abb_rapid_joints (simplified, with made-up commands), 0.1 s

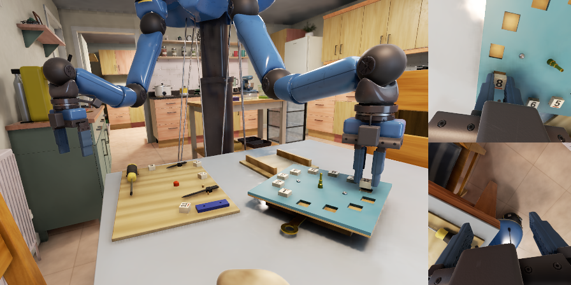R joints -8 28 83 0 -111 7, 590 -148 103, 0 0 -100, 0 -100 0, 94. L joints 45 33 68 0 -101 -63, 472 601 68, 1 0 -100, -32 -95 0, 20. Torso joints 655. Base. Camera 1005 506 267, -88 -42 -24, -42 91 -5
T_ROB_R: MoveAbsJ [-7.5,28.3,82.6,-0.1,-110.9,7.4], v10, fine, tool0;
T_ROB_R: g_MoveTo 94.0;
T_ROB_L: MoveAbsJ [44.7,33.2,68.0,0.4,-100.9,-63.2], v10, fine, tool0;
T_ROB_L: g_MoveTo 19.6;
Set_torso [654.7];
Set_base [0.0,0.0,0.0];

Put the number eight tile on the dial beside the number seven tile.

T_ROB_L: MoveAbsJ [44.7,33.2,66.3,0.4,-99.0,-63.1], v80, fine, tool0;
T_ROB_L: g_MoveTo 0.0;
Set_base [-0.1,0.0,0.0];
